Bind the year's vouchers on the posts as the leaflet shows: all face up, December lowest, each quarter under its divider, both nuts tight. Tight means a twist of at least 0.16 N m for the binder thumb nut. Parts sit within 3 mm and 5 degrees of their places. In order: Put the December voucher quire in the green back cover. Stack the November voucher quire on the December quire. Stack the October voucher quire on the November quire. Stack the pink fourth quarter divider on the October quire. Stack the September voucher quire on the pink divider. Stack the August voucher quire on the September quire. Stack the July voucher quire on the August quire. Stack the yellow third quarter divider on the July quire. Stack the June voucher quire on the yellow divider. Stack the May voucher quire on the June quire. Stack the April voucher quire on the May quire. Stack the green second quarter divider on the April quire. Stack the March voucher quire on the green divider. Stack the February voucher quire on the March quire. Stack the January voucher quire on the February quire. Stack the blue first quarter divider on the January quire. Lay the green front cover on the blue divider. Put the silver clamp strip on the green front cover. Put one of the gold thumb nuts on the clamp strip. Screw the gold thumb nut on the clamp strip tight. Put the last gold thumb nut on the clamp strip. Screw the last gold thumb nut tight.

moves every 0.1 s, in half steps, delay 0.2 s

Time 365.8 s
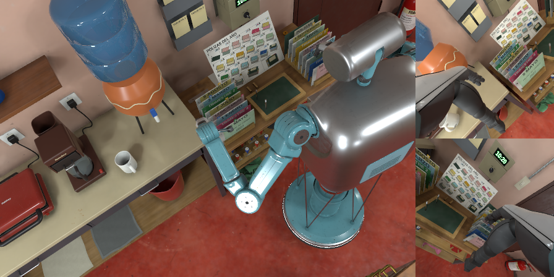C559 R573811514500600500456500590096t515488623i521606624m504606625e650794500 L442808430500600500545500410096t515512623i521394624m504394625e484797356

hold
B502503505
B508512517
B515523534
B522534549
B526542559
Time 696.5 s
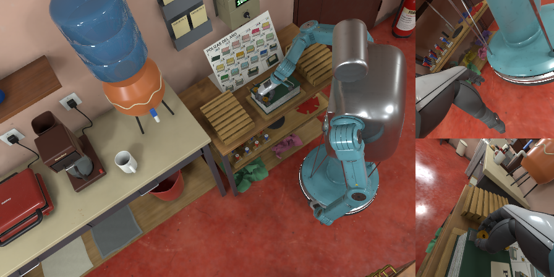C559 R507869509500600500402500480019t516530624i524561624m505566626e569829577 L564976389504599487532486406096t515512623i521394624m504394625e595861381

Rt500499500
Rt500498500i499501500m500501500
Rt500498500i500502500m500502500
Rt500494500i500506500m500505500
Rt500490500i500513500m500509499
Rt500492500m500506499
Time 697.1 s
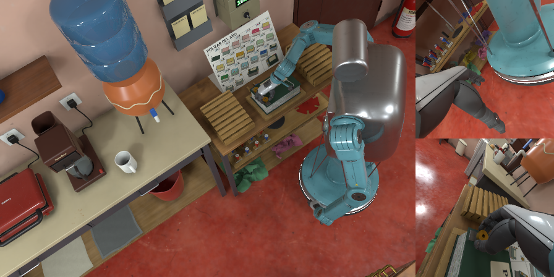C559 R507869509500600500402500480025t515527624i524564625m506569626e569829577 L564976389504599487532486406096t515512623i521394624m504394625e595861381

Ri500506500
hold
hold
R500498500
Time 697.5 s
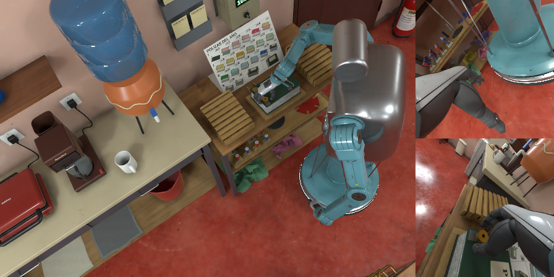C559 R507869509500600500402500480044t515518624i524576625m506577625e569829577 L564976389504599487532486406096t515512623i521394624m504394625e595861381

R500486500
R500472500m501500500
R500458502
R499448506
R494438523500504500500
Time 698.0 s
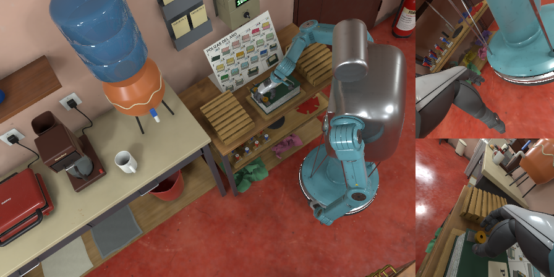C559 R507866509500600500402500480044t515517624i524576625m506577625e568828577 L564976389504599487532486406096t515512623i521394624m504394625e595861381

R492436543500508500500
R488438563500510500500e515454533
R487442576500510498500
R485444580500512498500
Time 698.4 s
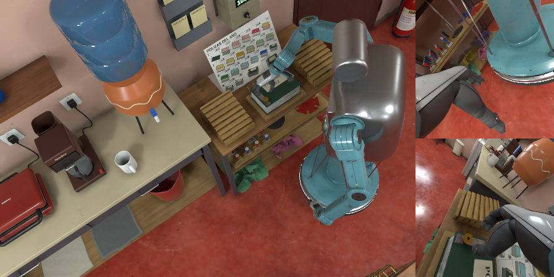C559 R506854514500600500401500483044t515517624i524576625m507576625e567822580 L564976389504599487532486406096t515512623i521394624m504394625e595861381

R485446578500512500500
R488454563500510500500
R490468547500506500500
R494484525
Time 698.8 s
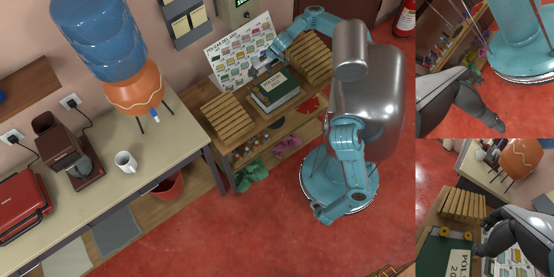C559 R503842530500600500400500491044t515517624i524576625m507576625e573813587 L564976389504599487532486406096t515512623i521394624m504394625e595861381

R499494508
hold
hold
hold
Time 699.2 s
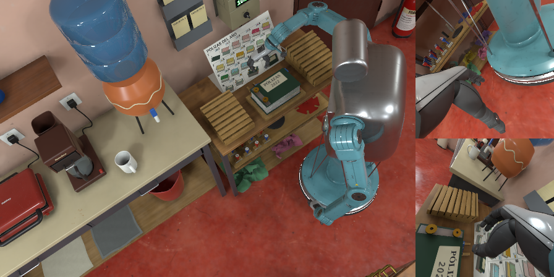C559 R502837537500600500400500494044t515517624i524576625m507576625e575811589 L564976389504599487532486406096t515512623i521394624m504394625e595861381

hold
hold
R500502500
hold
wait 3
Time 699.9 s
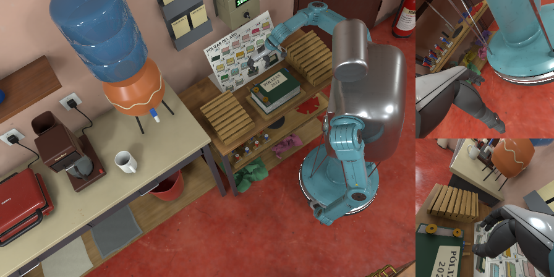C559 R502837537500600500400500494044t515517624i524576625m507576625e575811589 L564976389504599487532486406096t515512623i521394624m504394625e595861381

hold
hold
hold
hold
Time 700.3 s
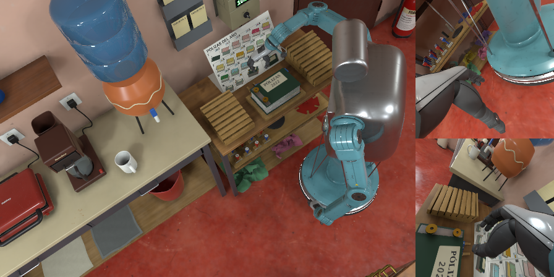C559 R502837537500600500400500494044t515517624i524576625m507576625e575811589 L564976389504599487532486406096t515512623i521394624m504394625e595861381

hold
hold
hold
hold
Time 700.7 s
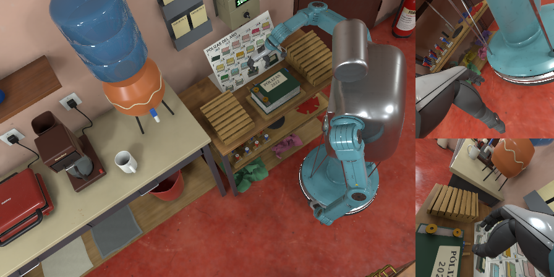C559 R502837537500600500400500494044t515517624i524576625m507576625e575811589 L564976389504599487532486406096t515512623i521394624m504394625e595861381

done
